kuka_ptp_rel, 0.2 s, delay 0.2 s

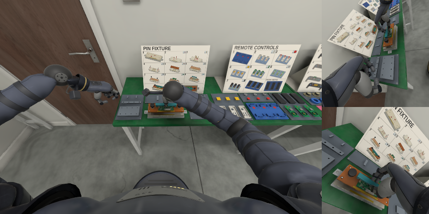R joints 51 18 -59 113 22 -104 64, 513 -29 885, 0 0 -100, 100 -1 0, 11, tips 16 33 124, 24 58 125, 6 59 125, -10 43 56, -22 42 51. L joints 62 70 -61 111 94 -60 -19, 493 262 925, 0 0 -100, -58 81 -1, 11, tips 18 -28 106, 17 -66 108, 7 -43 74, -10 -40 66, -21 -39 59. Torso joints 643. Base. Head 0 52. Camera 125 0 1347, 62 0 -79, 0 -100 0

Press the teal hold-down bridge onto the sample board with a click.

R: PTP_REL {A1 -0.34, A2 0.08, A3 -0.22, A4 -0.20, A5 -0.33, A6 0.49, A7 0.04}
R: GRIP(0.0)
L: GRIP(11.6)
